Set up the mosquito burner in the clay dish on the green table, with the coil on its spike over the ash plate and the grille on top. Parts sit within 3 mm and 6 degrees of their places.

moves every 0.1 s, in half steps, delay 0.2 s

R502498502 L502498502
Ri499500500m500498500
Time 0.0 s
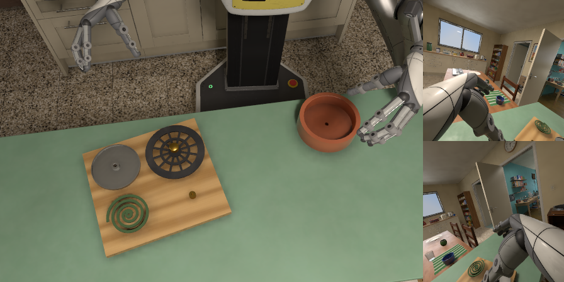C562 R439680398529557423417476450104t509490633i525612635m507613635r489613631e381701488 L567670355422561486500523597104t509510633i525388635m506387635r489387631e631727415

Ri497500500m499479498r500489501
Ri494500500m498453484r499455493
Ri493500499m500443458r499437468
Rm501461455r500449443
Rm502484469r500478451
Rr501496479
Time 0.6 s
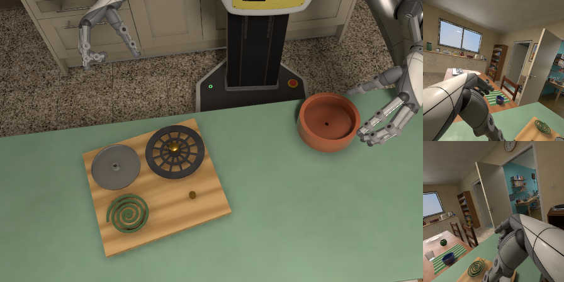C562 R439680398529557423416476450077t509490633i518612634m505554604r488554610e381701488 L567670355422561486500523597104t509510633i525388635m506387635r489387631e631727415

Rm500499493r501500494
Rm500500495r501500497
hold
hold
Rt500502501i499498501
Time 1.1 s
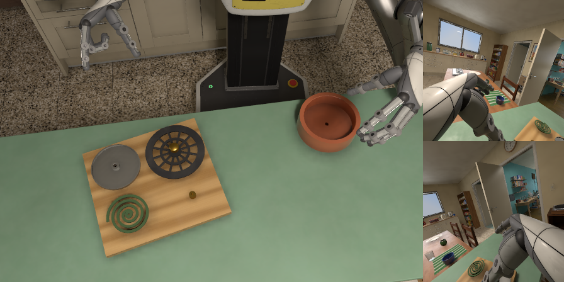C562 R439680398529557423417476450073t509490633i517612634m507547581r489543572e381701488 L567670355422561486500523597104t509510633i525388635m506387635r489387631e631727415

R500506498502502500500t501506501i500491502
R497516492506504501500t502509500i500487501
R492532483512506500500t501510500i500487500
R487546474516508500500i500490499
R483560463520510499500i500491500
R480570457524512499500t501502498i500490500
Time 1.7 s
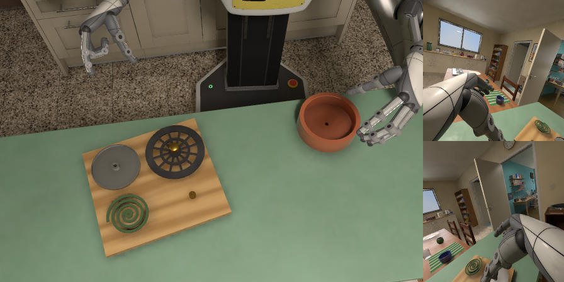C562 R438684396527561426415479452058t510499635i516599635m507547580r489543571e381699488 L567670355422561486500523597104t509510633i525388635m506387635r489387631e631727415

R478578453526512500500t501505500i500490500
R476578450526512500500t501508500i500490500e506474456
R476578450526514500500t502510500i500490500e508490445
R476578450526514500500t502511500i500496500e508512441
R478572455524512499500t502510500i500496500e512530443
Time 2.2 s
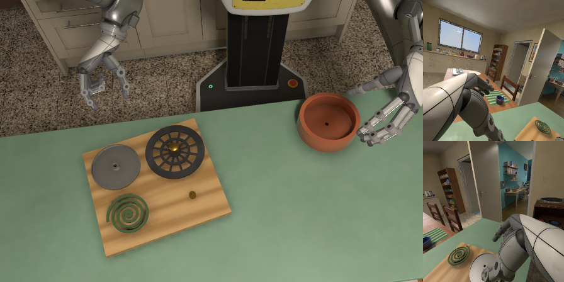C562 R431705384521576439410490457042t511507634i516583635m507547580r489543571e381691481 L567670355422561486500523597104t509510633i525388635m506387635r489387631e631727415

R483564463520510499500t502509500e513538451
R490560470514506500500t501508500e516544460
R496560473510504499500t499500500i500497500e514544468
R501558476t500506499i501489498m500500498r500501498
R507554479t500501500i499500500m500501500r500501500
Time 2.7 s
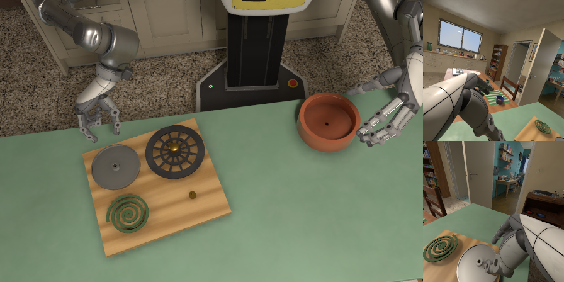C562 R426725373516587454406499465023t514522634i517576635m507547580r489543571e384698469 L567670355422561486500523597104t509510633i525388635m506387635r489387631e631727415

R508540485i500501500m500500501
R505524493t500507499i500496499m500500499r500500499
R504510499t500500501i500502500m500500501r500499500
Rt500501500i500501500m500500501
Rt499498501i499505501m500500501r500500501
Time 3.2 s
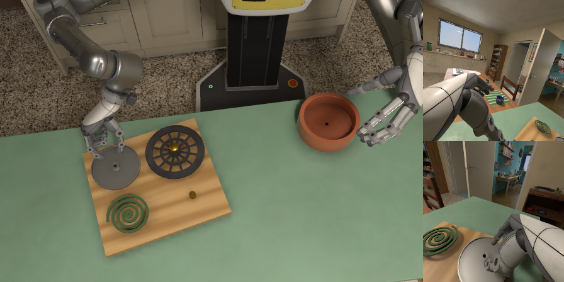C562 R426739367516588456406500466017t515526634i517572635m507547580r489544571e387706465 L567670355422561486500523597104t509510633i525388635m506387635r489387631e631727415

hold
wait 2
R502496502
R501494504
hold
hold
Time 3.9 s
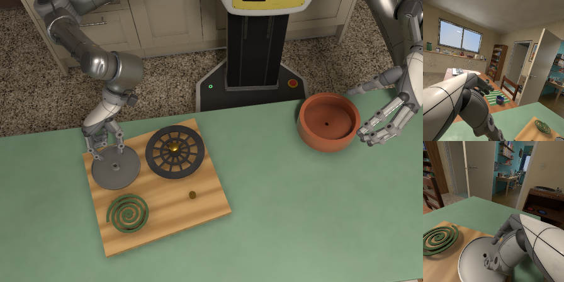C562 R426739367516588455406500466019t515526634i516575635m507547580r489543571e387707465 L567670355422561486500523597104t509510633i525388635m506387635r489387631e631727415

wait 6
R505508497
R505518491502502502500
R506528487
R506534485
R505530491
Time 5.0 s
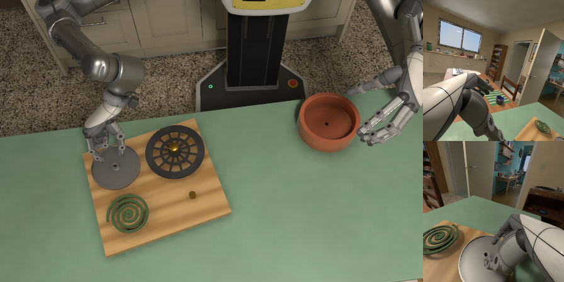C562 R427741366516588456406500466019t515526634i516575635m507547580r489543571e388708463 L567670355422561486500523597104t509510633i525388635m506387635r489387631e631727415

R505520497
hold
R502502502
Rt500499500
hold
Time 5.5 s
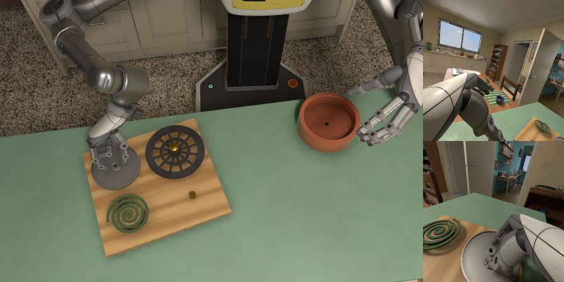C562 R428747364515588456406500467018t515527634i516575635m507547580r489543571e389712462 L567670355422561486500523597104t509510633i525388635m506387635r489387631e631727415

Rt500502500i500499500
Rt501505500i500495500
hold
Rt501505500i500495500
Rt501504500i500495500
Rt501504500i500495500
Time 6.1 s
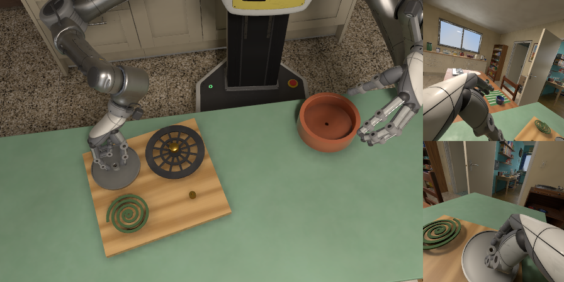C562 R428747364516588456406500467013t515530634i516571635m507547580r489543571e389712462 L567670355422561486500523597104t509510633i525388635m506387635r489387631e631727415

Rt501505500i500499500
R500500502t501505500
Rt500501499i500497499
Rt500507498i501490498m500500499r500500499
Rt501513496i502484495m500500496r500500497
Rt501518495i503481494r500500497
R500498502t501518495m500500496r500500497
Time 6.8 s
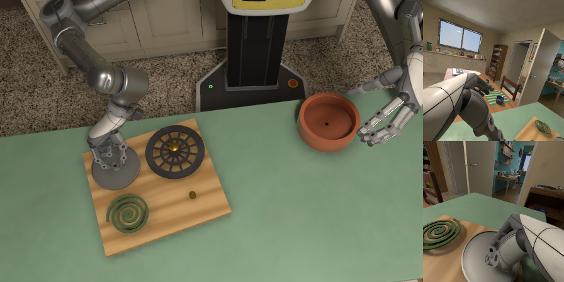C562 R428747364515588456406500467008t516533634i516567636m507547579r489544571e389712461 L567670355422561486500523597104t509510633i525388635m506387635r489387631e631727415

R502488502t502517494i503483494m500500497r500500497e503506496
R502474502t502517494m500500497r500500497
R502452502t501512496i502488496m500500497r500500497
R502434502t501508498i501493498m500500497r500501497
R509432505500498500500t501508498m500500497r500501497
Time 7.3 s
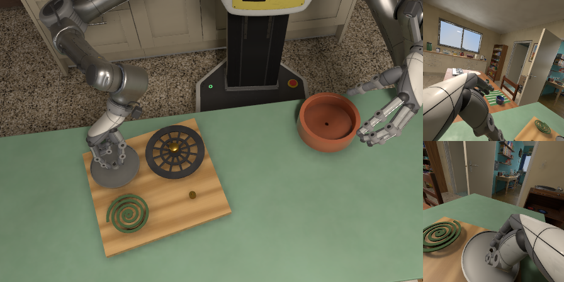C562 R428744364515589456406500467007t516534634i517566635m507547574r489544565e389712461 L567670355422561486500523597104t509510633i525388635m506387635r489387631e631727415

R519440507500496500500t501508498m500500497
R537460509500494500500t501508498m500501498r500501498
R559478512500490500500
R582490517500484500500e515494462
R596496521500480500500e518496458
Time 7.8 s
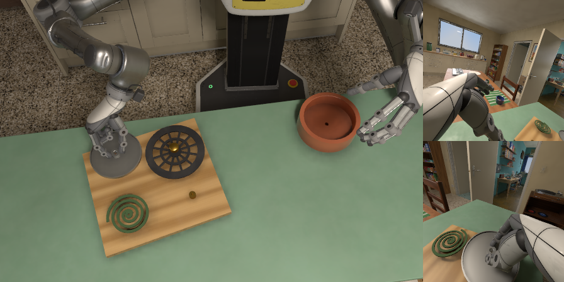C562 R433730365517588456407499464008t516533634i517567636m507548569r489545561e389705457 L567670355422561486500523597104t509510633i525388635m506387635r489387631e631727415

R604498522500480500500t501509498i501491498m500500499r500501500e521488448
R608498523500480498500t501511497i501489497e526482441
R606498524502480498500t501513497i502488496e535484436
R606498524502478498500t501514496i502486495r500500499e535478436
R608498523500478500500t502516495i503485495e542468429
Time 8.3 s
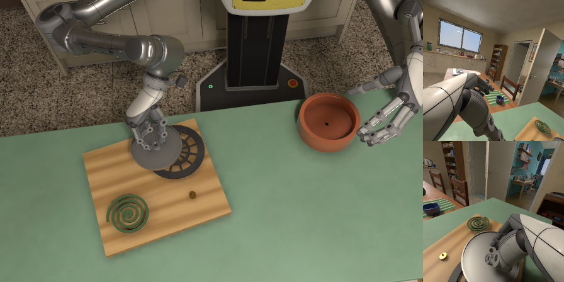C562 R460730370524588460415499448008t516533634i517567636m507548568r489546561e394702445 L567670355422561486500523597104t509510633i525388635m506387635r489387631e631727415

R608498523500478500500t502518494i503484494e548460426
R606498522500480498500t502518494e554460427
R606498524502480498500t502517495i502483494m500501499e560468427
R608498525502478498500t502517495e570462429
R608498523500478500500t502517495e576452430
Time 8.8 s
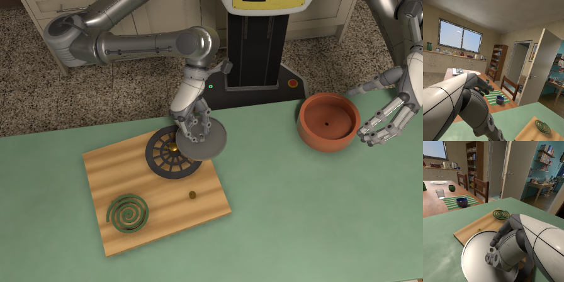C562 R489730376531588465426499433007t516534634i517566635m507548568r489546560e407693425 L567670355422561486500523597104t509510633i525388635m506387635r489387631e631727415

R606498522500480500500t502517495e582460432
R606498524502480500500t502517495e589468439
R606500524502478500500t502517495e590476448
R604498522500478498500t502517495e587486455
R604500524500478498500t502517495e590488462
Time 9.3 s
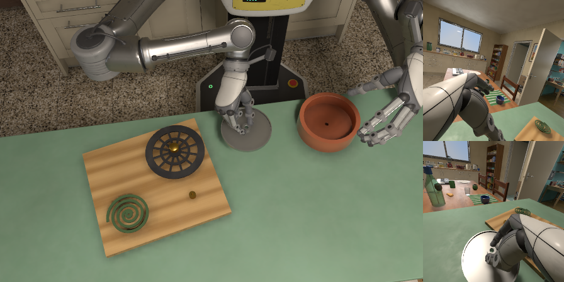C562 R519730382537589472441499420008t516534634i517566635m507549567r489546560e429683406 L567670355422561486500523597104t509510633i525388635m506387635r489387631e631727414

R604498522500480498500t502517495e595480467
R606498522500480500500t502517495e595486472
R606498524500478500500t502517495e586498479
R602498524500478498500t502517495
R598498521500480498500t502517495
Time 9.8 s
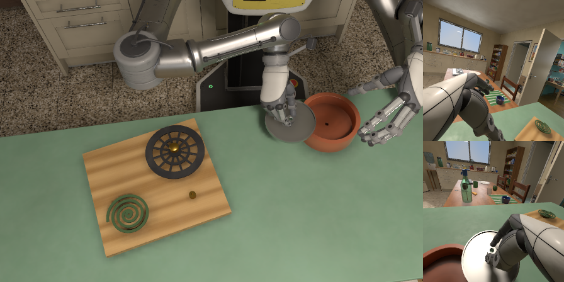C562 R548731388541589480457499410008t516534634i517566635m507549567r489546560e456678396 L568670355422561486500523597104t509510633i525388635m506387635r489387631e631727415

R584500518500484498500t502517495
R569504515500486498500t502517495
R543510512500490498500t502517495
R519514507t502517495
R504510503t502515496i502486496
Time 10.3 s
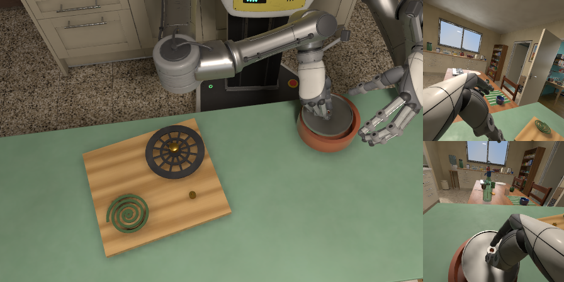C562 R572732393544589487472500404008t516534634i517566635m507549567r489546560e477679393 L568670355422561486500523597104t509510633i525388635m506387635r489387631e631727414

Rt501510498i501491498r500501500
R498498502t501507498i501492498
Rm500499501r500500501
hold
Rt501508498
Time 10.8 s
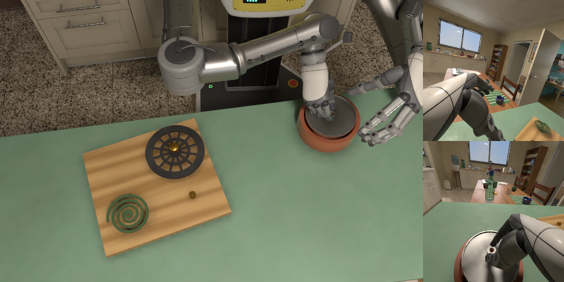C562 R573734394545589487473500404008t516534634i516567636m507549567r489547560e479680393 L568670355422561486500523597104t509510633i525388635m506387635r489387631e631727414

R496498501
R494498501
hold
R498498502
hold
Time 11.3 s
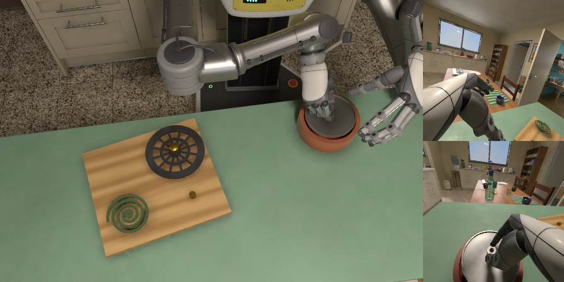C562 R573734393545589487473500404008t516533634i516567636m507548568r489546561e479680393 L568670355422561486500523597104t509510633i525388635m506387635r489387631e631727414

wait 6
R501502504
R503508506
R501514506
R499518504
R498526502
R498532502
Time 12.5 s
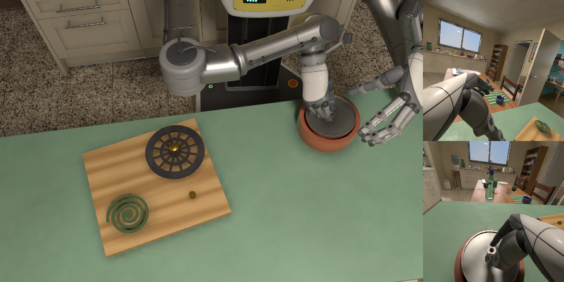C562 R574736394545589487473500404008t516533634i516567636m507548568r489546561e480682393 L568670355422561486500523597104t509510633i525388635m506387635r489387631e631727414

R498534502
R500532502
R497524504
R497514504
hold
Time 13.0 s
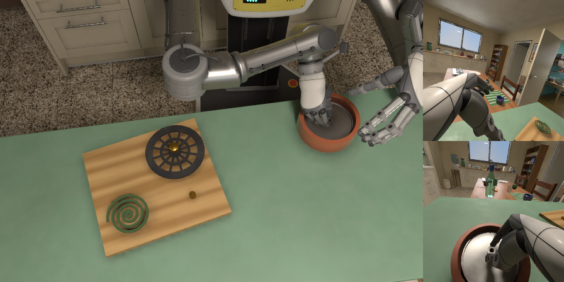C562 R574745394545589487473500404008t516533634i516567636m507548568r489546561e480687393 L568670355422561486500523597104t509510633i525388635m506387635r489387631e631727414

R498500502
Rt501510498i501490497
Rt501511497i502488496
Rt501509497i501491497
Rt500503499i500497499
R498498502t500499500i500501500
hold
Rt500499500i500501500
Rt500499500i500501500
Rt500497500i500503500
